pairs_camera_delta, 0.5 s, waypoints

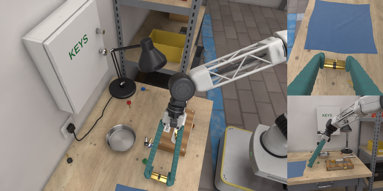R 68 347 907, -17 93 34, -94 -25 21, 69. Camera 979, -1 -64 -77

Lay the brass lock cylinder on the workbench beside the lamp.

position x=+0 y=-12 z=-8 rotation rx=-0.5 ry=+0.2 rz=+0.0 grip=-11
